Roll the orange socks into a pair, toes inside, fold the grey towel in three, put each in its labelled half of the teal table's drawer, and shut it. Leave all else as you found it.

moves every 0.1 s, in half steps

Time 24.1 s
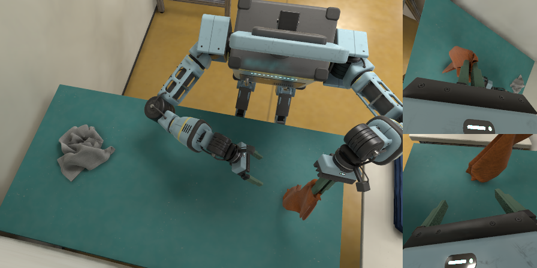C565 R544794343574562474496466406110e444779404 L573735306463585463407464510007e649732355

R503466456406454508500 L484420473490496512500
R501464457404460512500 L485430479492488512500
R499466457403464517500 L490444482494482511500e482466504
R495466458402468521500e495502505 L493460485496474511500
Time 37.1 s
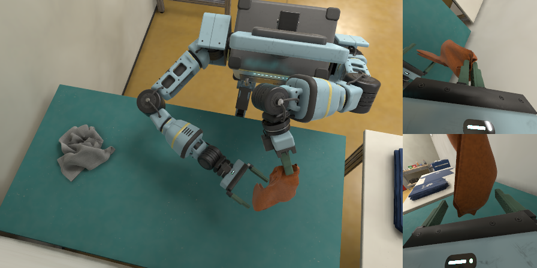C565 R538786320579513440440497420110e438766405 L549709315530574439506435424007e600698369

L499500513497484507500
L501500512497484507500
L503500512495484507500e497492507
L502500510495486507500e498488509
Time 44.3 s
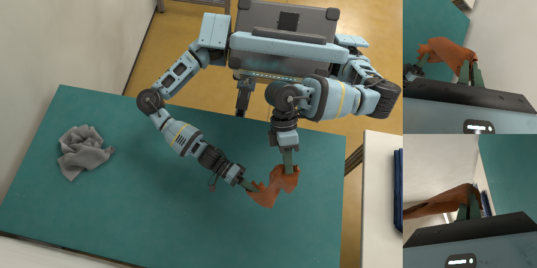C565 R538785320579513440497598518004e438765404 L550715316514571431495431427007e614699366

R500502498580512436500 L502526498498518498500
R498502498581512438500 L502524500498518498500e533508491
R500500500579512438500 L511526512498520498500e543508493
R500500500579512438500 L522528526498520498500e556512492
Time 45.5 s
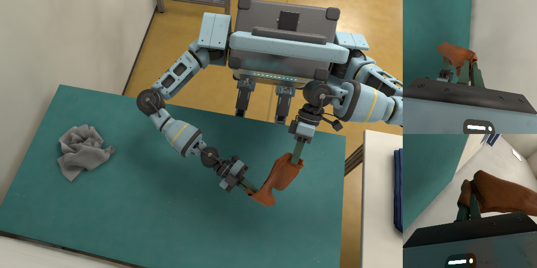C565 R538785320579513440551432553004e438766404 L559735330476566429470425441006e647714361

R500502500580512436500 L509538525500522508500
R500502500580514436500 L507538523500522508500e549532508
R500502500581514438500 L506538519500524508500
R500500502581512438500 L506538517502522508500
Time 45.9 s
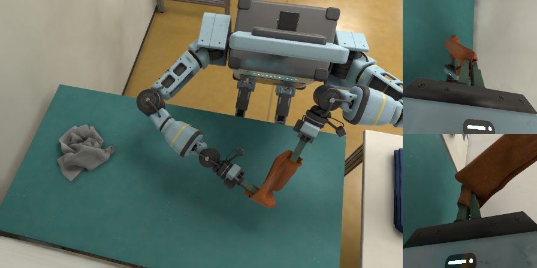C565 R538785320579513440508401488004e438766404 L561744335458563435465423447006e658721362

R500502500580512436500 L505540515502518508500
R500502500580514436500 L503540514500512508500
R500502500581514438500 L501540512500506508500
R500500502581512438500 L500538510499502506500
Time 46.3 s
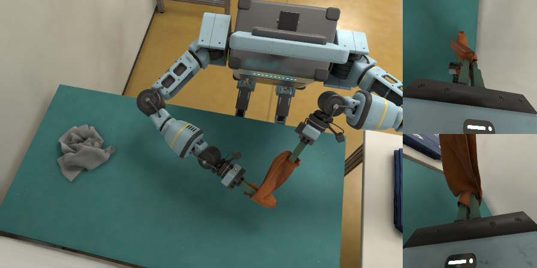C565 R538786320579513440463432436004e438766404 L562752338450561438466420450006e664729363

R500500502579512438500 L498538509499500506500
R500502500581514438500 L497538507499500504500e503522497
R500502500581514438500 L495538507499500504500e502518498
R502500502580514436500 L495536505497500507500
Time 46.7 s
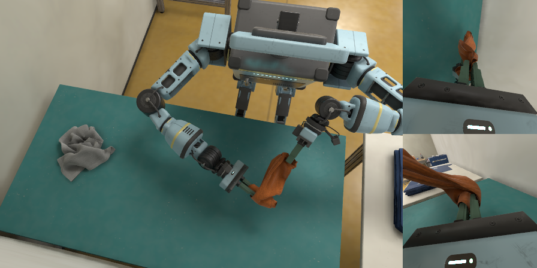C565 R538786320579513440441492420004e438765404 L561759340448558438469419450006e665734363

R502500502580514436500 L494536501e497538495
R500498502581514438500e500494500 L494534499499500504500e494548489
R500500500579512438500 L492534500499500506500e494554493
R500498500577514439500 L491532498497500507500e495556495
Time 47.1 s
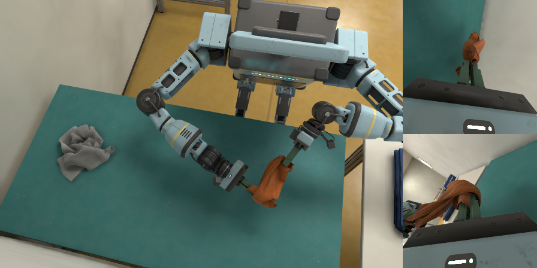C565 R538785320579513440450569448004e438764404 L559768340445555437473417451006e665744361

R502504502577512441500 L489532496497500505500e489560494
R501502504577512441500e505554515 L487528495497498505500e489556496
R500498502581514438500e510558516 L488528492499498504500e489552498
R500502500581514438500 L488528492501500504500e490552500
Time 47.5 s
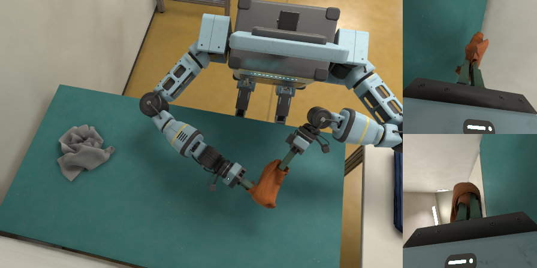C565 R538786320579513440486599503004e439775407 L557774338444553436475416452006e662756360

R500500500581514438500 L486526491501500504500e488552501
R500498500581514438500 L485524489503500503500e486550503
R498500500583514437500e508522507 L485524487e484550503
R500502500583514437500 L485524487e482548504
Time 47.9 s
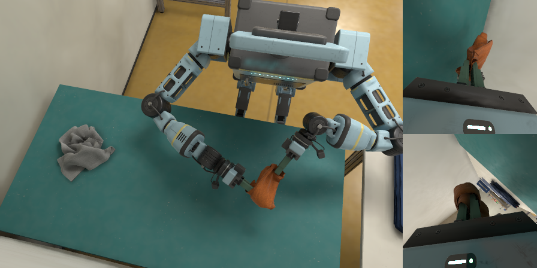C565 R538786320579513441531576558004e440779408 L554780336443553437477416451006e660767361

R500502500583516437500 L485520487e482540502
R500500500581516438500 L485514485498500500513e484530501
R500500500567512449500e508522507 L490508490e488518501
R500498498545508464500 L495504497
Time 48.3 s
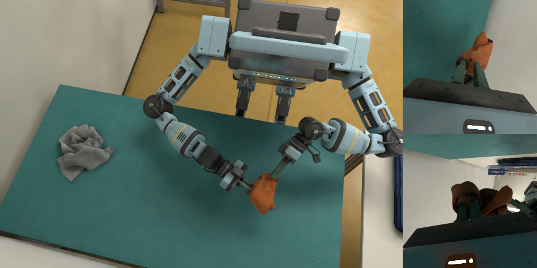C565 R538786320579513440557520580004e442783409 L551783334443552436477416451019e656773361

R500500500528504478500 L500500500
R500500500514502489500 L502498502e499510504
R500500500507502494500 Le499512504
hold
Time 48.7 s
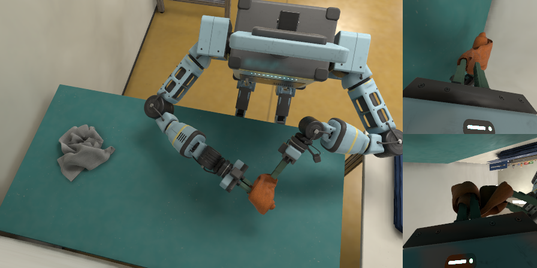C565 R538786320579513440559507580004e442785409 L551782334443552436477416452019e656775362

hold
hold
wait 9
L498496490500500500527
L495492478500500500540
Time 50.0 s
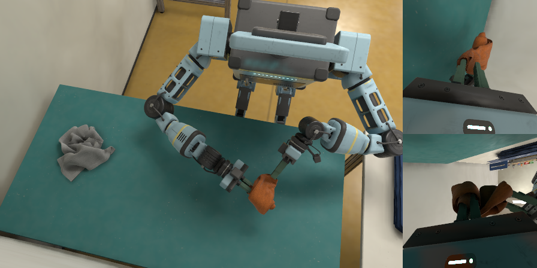C565 R538786320579513440559507580004e442785409 L551782334443552436477416452019e656775362

L493490475500500500540
L493490475500500500540
L493490475500500500540
L490494471500500500533
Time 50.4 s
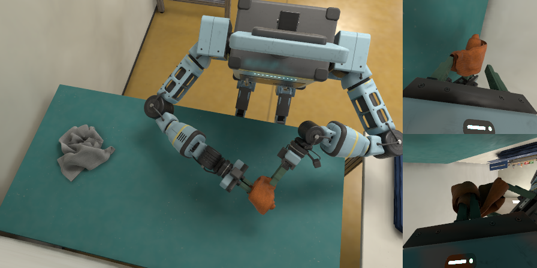C565 R538786320579513440559507580004e442785409 L549780328443552436477416452082e654774360

L476514462e480502492
L459534450e465512491
L449544445e457520491
L452544449e458520493
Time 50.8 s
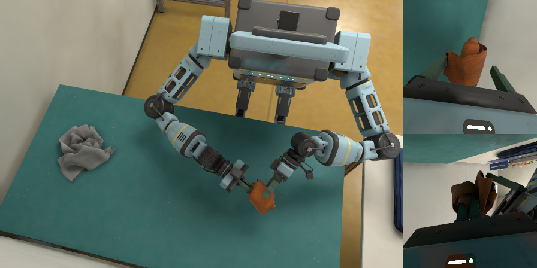C565 R538785320579513440559507580004e442785410 L543784319443552436477416451101e647776358

L471528469
L492510490
hold
L500500500500500502480
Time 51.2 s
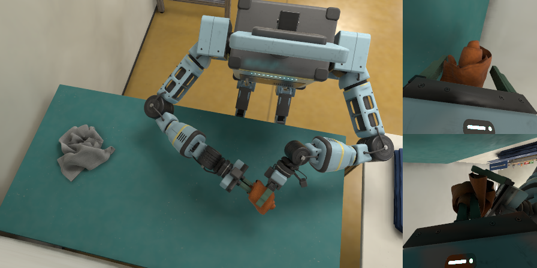C565 R538786320579513440559507580004e442785410 L538789314443552436477416452101e644777358

hold
hold
hold
L500500502500500500490
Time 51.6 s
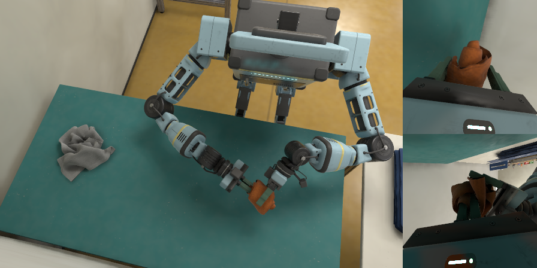C565 R538786320579513440559507580004e442785410 L538789313443552436477416451081e644777358

L500500500500500500490
L500500500500500500490
hold
hold
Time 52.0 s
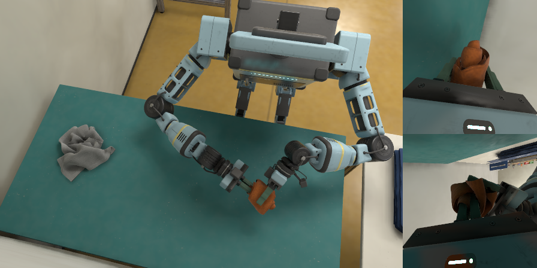C565 R538786320579513440559507580004e442785410 L538789314443552436477416451061e644778358

L500500500500500498497
hold
hold
L500500500500500500490
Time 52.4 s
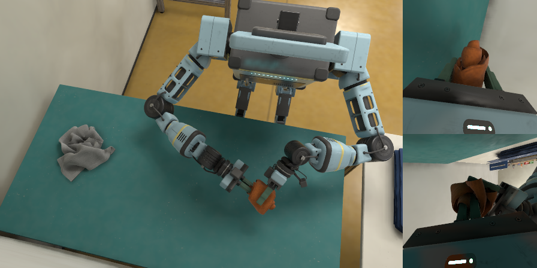C565 R538786320579513440559507580004e442785410 L538789313443552436477416452058e644777358

L500500500500500500490
L500502502502500500492
hold
hold
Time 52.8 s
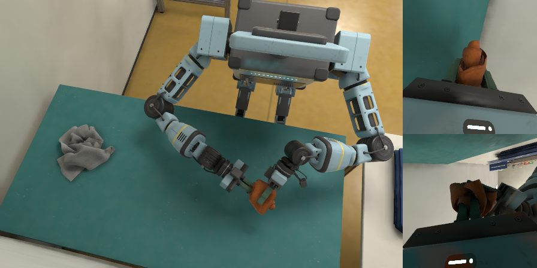C565 R538786320579513440559507580004e442785410 L538789313443552436477416451043e644777358

hold
L500502502500500500490
L500502502500500500490
L498502502500502500490
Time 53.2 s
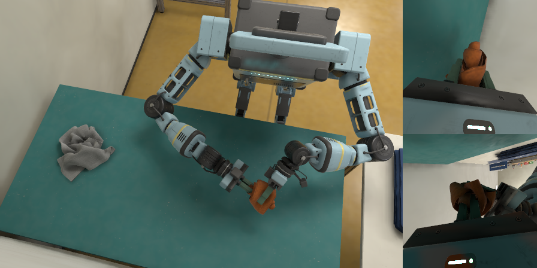C565 R538786320579513440559507580004e442785410 L538789313443552436478416451037e644777358

L498502502500502500490
L498502502500500500490
L497502505502502500490
L497502505502502500490
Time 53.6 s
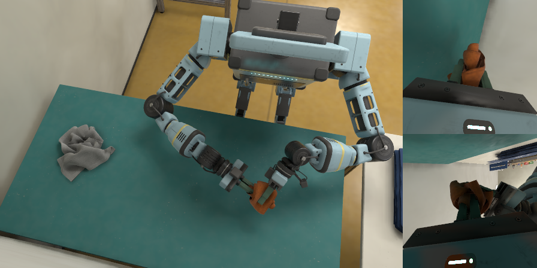C565 R538786320579513440559507580004e442784410 L539789313443552436477416451028e644778358

R503500497500500500500 L497500505500502500490
L495500505500502500490
L495500505500502500490
L495500505500502500490
L495500505500502500490
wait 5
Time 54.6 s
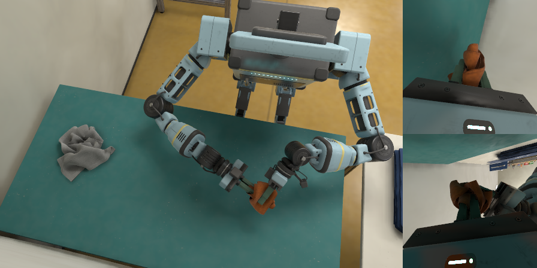C565 R538786320579514440559507580004e442784410 L539789313444553436477416451026e644777358

R503498497490498508510
R502498500479496515505
R498498502473496518500
R497500505472496520500 L497500505500502500490
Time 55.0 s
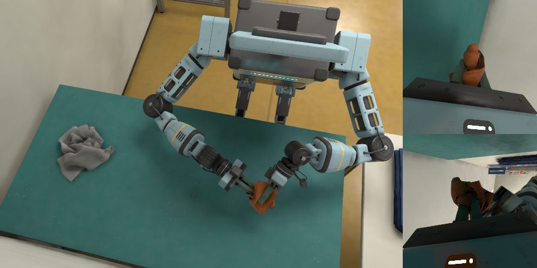C565 R537785321579513440556525579007e441784410 L539789313443552436477416451023e644778358

R493498506472494520500 L497498505500502500490
R490498508474494520500e487488505 L498498502500500500490
R486498511474496520500e484486510 L498498500500500500490
R484498514474496520500 L500500500500500500490
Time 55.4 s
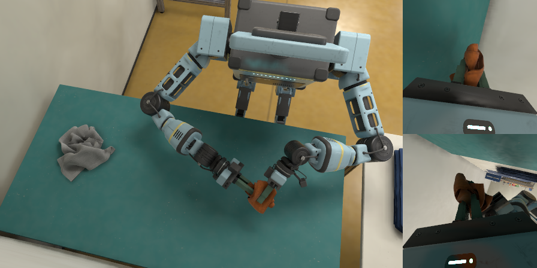C565 R534785322579513440548549573007e439782412 L538789314443552437477416451020e643778358

R479496517476496520500
R474498522479496517500
R469494527481496516500
R465494530483496514500
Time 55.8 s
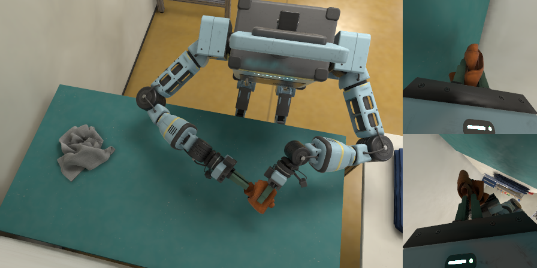C565 R529784327579513440540563566008e434781417 L538789314443552436477416451019e644778358

R458492533482496512500
R458494533486496509500
R472496522491498506500
hold
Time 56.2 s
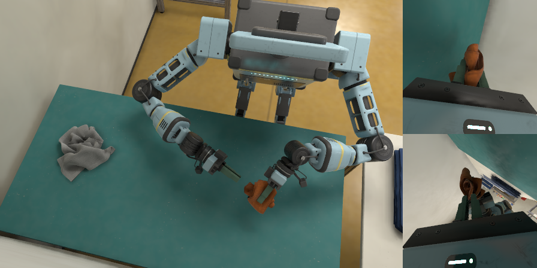C565 R521783333579513440534573560008e430781426 L538789314443552436477416451019e644778358

hold
hold
hold
R517502486500500500504
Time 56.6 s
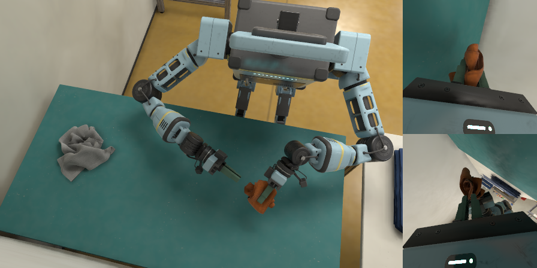C565 R522783332579513440534573560008e430781426 L538789314443552436477416451019e644778358

R535504472500500500509
R544506466e524496452
R540508469
R523504481
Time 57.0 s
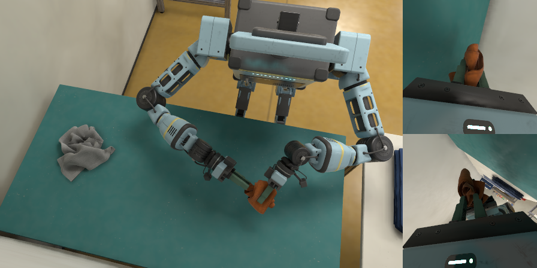C565 R530784326579513440533573560017e434781417 L538790313443552436477416451019e644778358

R507502492
hold
R500500500500500500493
hold
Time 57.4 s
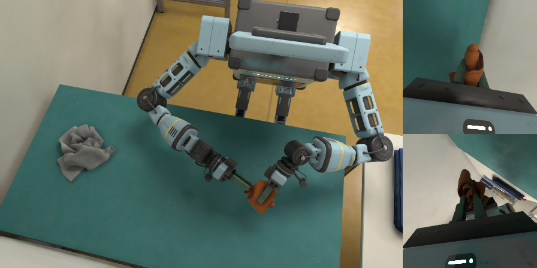C565 R531784326579513440533573560010e435781416 L538789314443552436477416451019e644778358

hold
R500500502500500500497
hold
R500500500500500500506
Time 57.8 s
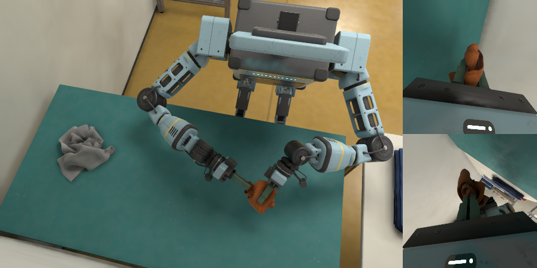C565 R531784326579513440533573560003e435781416 L538789314443552436477416451019e644778358

hold
hold
R500500500500500500497
hold
hold
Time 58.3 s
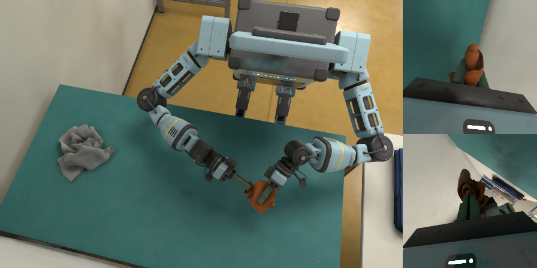C565 R531784326579513440533573560003e435781416 L538789314443552436477416451019e644778358

R500500500500500500506
hold
hold
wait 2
R500500500500500500495
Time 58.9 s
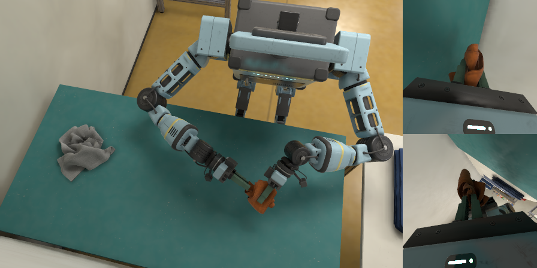C565 R531784326579513440533573560008e435781416 L538789314443552436477416451019e644778358

hold
hold
hold
R502500498
R510502492
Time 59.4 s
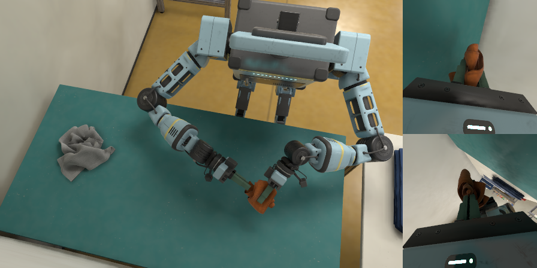C565 R531784325579513440534573560003e435781416 L538789314443552436477416451019e644778358

R521504483
R528506478
R528506478500500500510
R517504486500500500504
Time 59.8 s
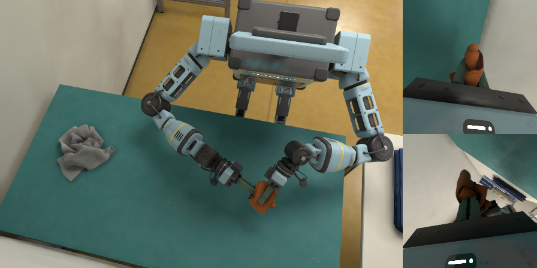C565 R536785321579513440533573560010e439782411 L539790313444553436477416451020e644778358

R507502494500500502504
hold
R502500500
R495500505502500500497
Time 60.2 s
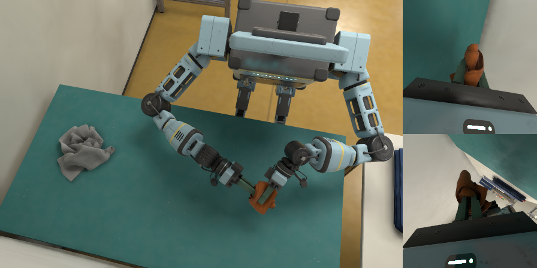C565 R536785321579513440533573560007e440782411 L539790313444553436477416451019e644778358

R484498514
R476496520500500500506
R468496523
R465494528
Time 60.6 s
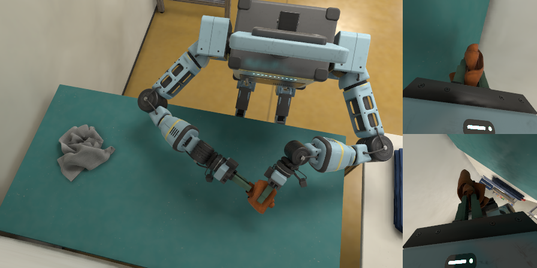C565 R530784326579514440533573560008e436781415 L538789314443552436477416451019e644778358

R462494531500500500497
R458492533
R458492533500500498506e473492545
R472494522
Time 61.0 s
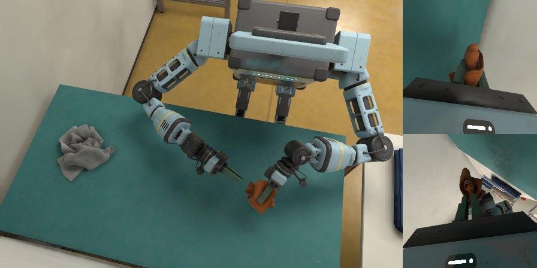C565 R523783332579513440534572560008e430780424 L538789314443552436477416451019e644778358

hold
hold
hold
hold
hold
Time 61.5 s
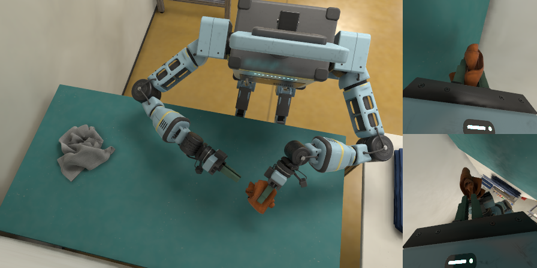C565 R521783333579513440534572560008e429780426 L538789314443552436477416451019e644778358

R501506512494488522537 L513498530499516496500
R500510527491478543500 L527496562500530490500e555476509
R493508534490474549500 L536496574499536488500e562464511
R487508534492474547500 L534496574501536487500
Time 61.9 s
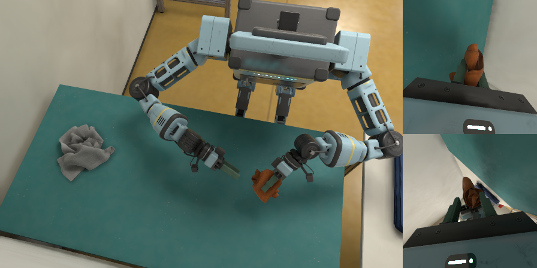C565 R520785338581532451503581558045e428775425 L544789326435556449462418458019e653774360

R476508532492474549500 L532498573501536487500
R468508533490476551500 L532498575499538486500
R464506534492476549500 L534498574499538486500
R458506533494476548500 L534498574501536487500e545466519
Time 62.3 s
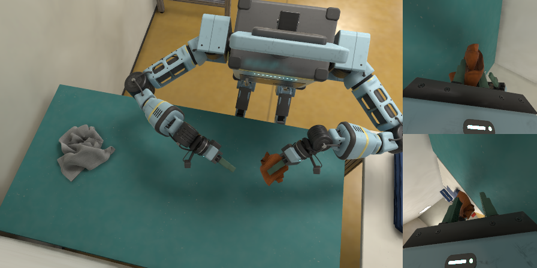C565 R513786345572558462463579550045e425767425 L551788342429563467445422470019e664768364

R450504533496476548500 L533506571501536487500e539466518
R442500533496478550500 L531512567499536486500
R436496534497478552500e491456504 L530522563499538486500
R430490535499478551500e491454506 L527530560499538486500
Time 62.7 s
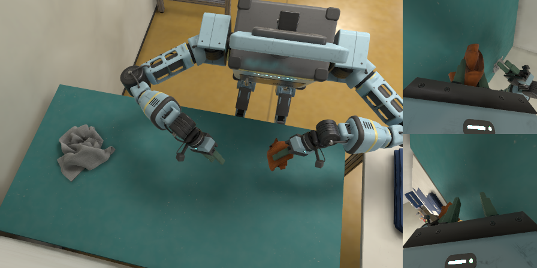C565 R500786352552580470429560538045e423759426 L557791356429569486432428487019e672763368

R424488537501478551500e493458508 L524542554501536487500
R420484538503480551500 L523548550501536487500
R415476541505482552500 L522552544499534488500
R409468544507482554500 L519554541499532488500
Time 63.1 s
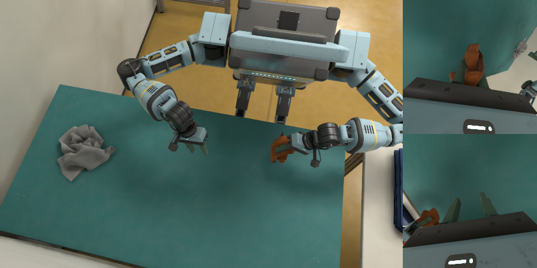C565 R483782360521595477408527527045e421751428 L562802366434575504425434505019e675764371

R408460546509484551500 L516552535500528490500
R415460545510488547500 L514550528498524492500
R449474529508494529500 L510550518499516494500
R484490510 L506546509499508494510
